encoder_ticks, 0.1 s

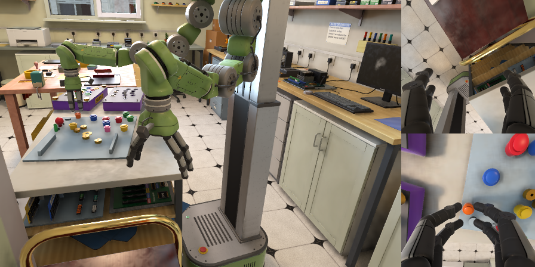R joints 9 35 32 29 140 119 41, 649 -290 61, 0 0 -100, 2 100 0, 20, tips 19 -18 147, 18 18 147, -18 18 147, -18 -18 147. L joints 38 -13 84 43 117 151 -140, 417 462 138, 0 0 -100, 79 -62 0, 126, tips 18 74 147, 18 -74 147, -18 -74 147, -18 74 147. Torso joints 746. Base. Camera 536 1050 494, -33 -85 -41, -94 34 3
2154,2451,2413,2381,3636,3406,2515,20,19,-18,147,18,18,147,-18,18,147,-18,-18,147,2485,1900,3009,2534,3380,3772,461,126,18,74,147,18,-74,147,-18,-74,147,-18,74,147,746,0,0,2048

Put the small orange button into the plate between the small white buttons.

2154,2453,2408,2381,3639,3401,2518,21,19,-18,147,18,18,147,-18,18,147,-18,-17,146,2485,1900,3008,2534,3380,3771,461,126,18,74,147,18,-74,147,-18,-74,147,-18,74,147,746,0,0,2048
